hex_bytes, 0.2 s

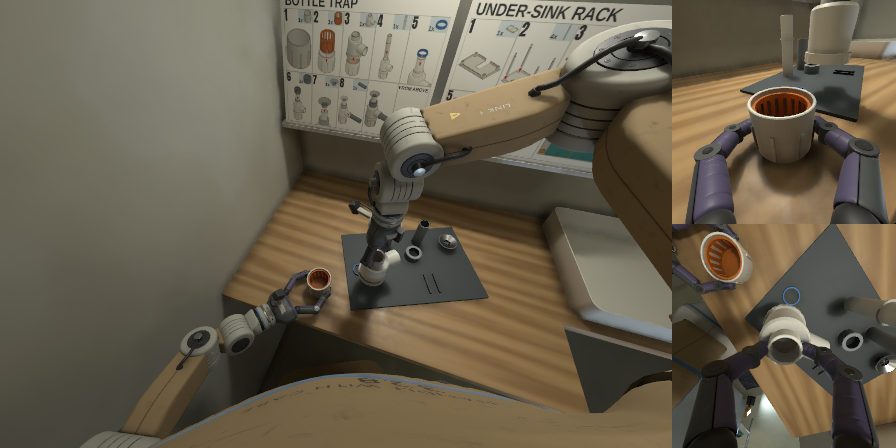R 99 473 285, 0 100 0, 66 0 75, 33, tips 0 -24 145, 0 26 146. L -51 610 273, 78 17 60, 61 0 -80, 61, tips 0 38 146, 0 -39 146. Base. Camera 637, 0 77 63, 100 0 0

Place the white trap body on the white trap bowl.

9AE66575380280474DDB28007F380780080D8077FE7FB7F9800800800A2F800800800800800800800800800
